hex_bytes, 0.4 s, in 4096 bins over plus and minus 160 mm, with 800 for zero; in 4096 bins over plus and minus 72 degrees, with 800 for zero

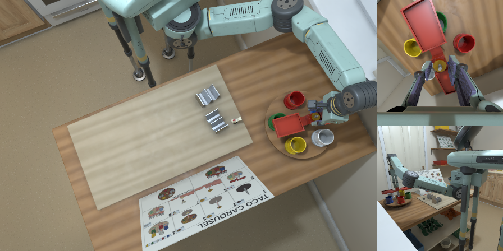R 433 927 193, -1 100 0, 13 0 99, 38. Base. Camera 1120, 0 99 17, 100 0 0

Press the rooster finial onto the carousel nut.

96384074F8017FF7F9AEF800800800
